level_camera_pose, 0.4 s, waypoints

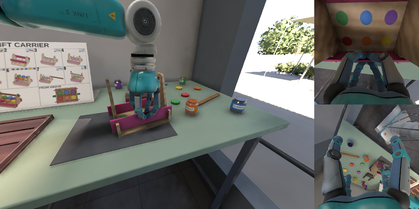R 276 -117 235, 0 100 0, -99 0 -14, 126, tips 0 -73 123, 72 0 123, 0 72 123, -72 0 123. L -36 167 264, -1 100 -3, 31 3 95, 5, tips 0 9 122, 10 0 122, 0 -9 123, -9 0 122. Base. Head -8 27. Camera 199, 0 46 89, 100 0 0
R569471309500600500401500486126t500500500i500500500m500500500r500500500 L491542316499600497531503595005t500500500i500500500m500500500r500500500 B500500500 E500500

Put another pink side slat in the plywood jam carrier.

L491547316499600497531503595000t500480486i470500476m500531474r529500477
